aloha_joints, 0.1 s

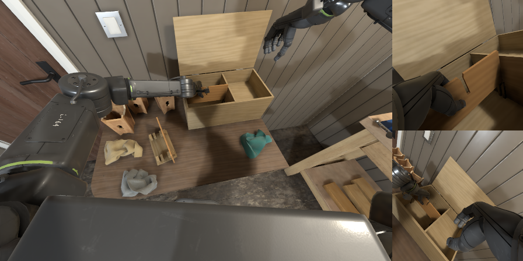R joints 113 56 -90 102 -89 72 -154, 543 -206 402, 0 0 -100, 92 40 0, 30, tips 13 18 104, 17 61 105, 4 61 105, -11 61 102, -23 63 92. L joints 84 21 -106 81 35 -41 98, 651 -1 131, 17 -33 -93, -98 -1 -18, 0, tips 14 -31 104, 14 -45 106, 3 -43 104, -10 -40 102, -23 -41 91. Torso joints 753. Base. Head 3 57. Camera 124 2 609, 54 3 -84, 5 -100 0
[1.459, 0.368, -1.854, 1.407, 0.613, -0.709, 1.707, 0.00, 0.014, -0.031, 0.104, 0.014, -0.045, 0.106, 0.003, -0.043, 0.104, -0.010, -0.040, 0.102, -0.023, -0.041, 0.091, 1.979, 0.970, -1.571, 1.782, -1.546, 1.257, -2.691, 0.38, 0.013, 0.018, 0.104, 0.017, 0.061, 0.105, 0.004, 0.061, 0.105, -0.011, 0.061, 0.102, -0.023, 0.063, 0.092, 0.753, 0.000, 0.000, 0.000, 0.051, 1.002]

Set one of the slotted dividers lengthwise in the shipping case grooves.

[1.438, 0.363, -1.852, 1.391, 0.590, -0.700, 1.714, 0.00, 0.012, -0.048, 0.097, 0.017, -0.029, 0.099, 0.004, -0.039, 0.102, -0.010, -0.040, 0.101, -0.023, -0.041, 0.091, 1.979, 0.970, -1.571, 1.783, -1.546, 1.257, -2.690, 0.38, 0.013, 0.018, 0.104, 0.017, 0.061, 0.105, 0.004, 0.061, 0.105, -0.011, 0.061, 0.102, -0.024, 0.063, 0.092, 0.753, 0.000, 0.000, 0.000, 0.051, 1.001]
